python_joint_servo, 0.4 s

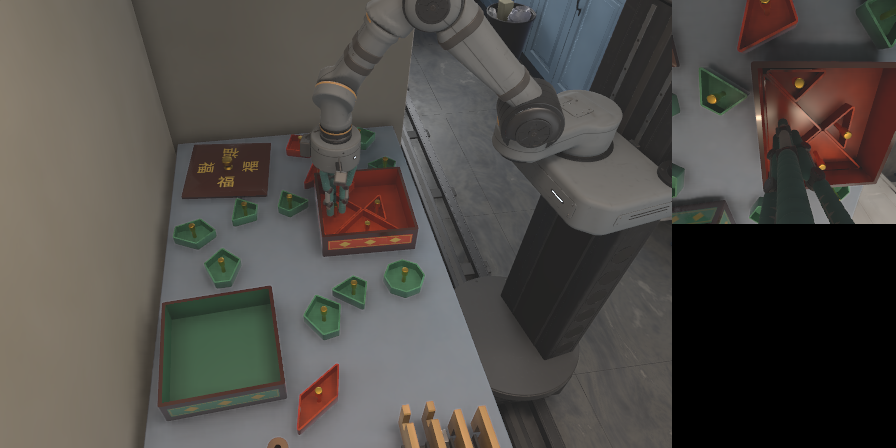R joints -9 34 37 111 -8 35 25, 539 -124 50, 1 0 -100, -86 -51 -1, 17. Torso joints 743. Base. Camera 792 654 856, -22 -65 -73, -95 31 0
arm.servo_j([-0.155, 0.590, 0.654, 1.945, -0.144, 0.619, 0.432])
arm.gripper.move(0.017)
torso.move(0.743)
base.move(0.000, 0.000, 0.000)

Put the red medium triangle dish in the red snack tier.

arm.servo_j([-0.116, 0.564, 0.547, 1.917, -0.189, 0.777, 0.377])
